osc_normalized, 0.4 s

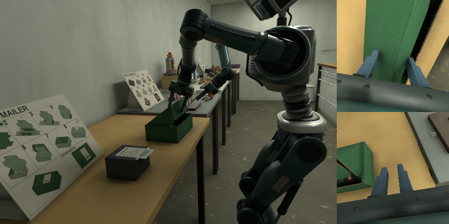R 423 -155 149, 77 -3 -64, -4 -100 0, 20. L 490 65 142, 34 0 -94, -94 4 -34, 57. Base. Camera 142 1129 393, 33 -91 -24, -94 -33 -6

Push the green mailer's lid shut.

[0.000, 0.000, 0.000, 0.000, 0.000, 0.000, 0.63, -0.081, 0.002, -0.148, 0.001, 0.054, -0.002, -0.55, 0.000, 0.000, 0.000]
